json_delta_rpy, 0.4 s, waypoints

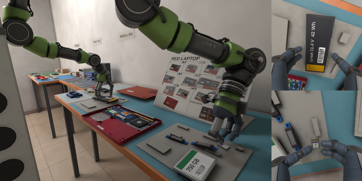R 383 -459 822, 3 0 -100, 99 -16 3, 19, tips 0 -19 130, 12 18 131, -12 17 130. L 372 239 843, -2 -1 -100, 98 19 -2, 79, tips 0 49 146, 12 -47 147, -12 -48 147. Base. Camera -71 -600 1089, 62 75 -24, 76 -65 -5

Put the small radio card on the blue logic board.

{"right": {"position": {"x": -0.7, "y": -1.0, "z": -19.9}, "rotation": {"roll": 0.1, "pitch": 0.1, "yaw": 0.5}, "thumb": {"thumb_x": 0.0, "thumb_y": 0.0, "thumb_z": 0.1}, "index": {"index_x": 0.0, "index_y": 0.3, "index_z": 0.1}, "middle": {"middle_x": 0.0, "middle_y": -0.1, "middle_z": 0.6}}, "left": {"position": {"x": 0.4, "y": 0.0, "z": -0.1}, "rotation": {"roll": -0.1, "pitch": 0.0, "yaw": 0.0}, "thumb": {"thumb_x": 0.0, "thumb_y": -0.2, "thumb_z": 0.3}, "index": {"index_x": 0.0, "index_y": -0.4, "index_z": 0.0}, "middle": {"middle_x": 0.0, "middle_y": -0.4, "middle_z": 0.0}}}
